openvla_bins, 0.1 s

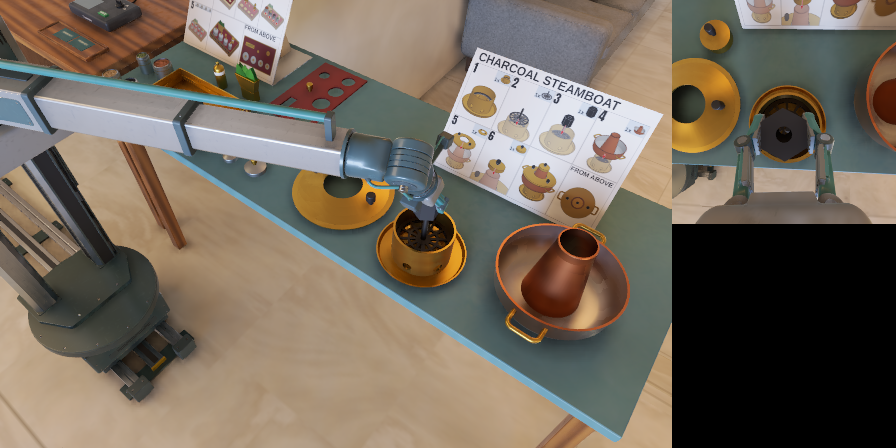R 188 -49 1016, 31 21 93, 82 43 -37, 47. Base. Camera 936, -3 -63 -78

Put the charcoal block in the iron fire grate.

128 129 128 128 128 128 79 128 128 128
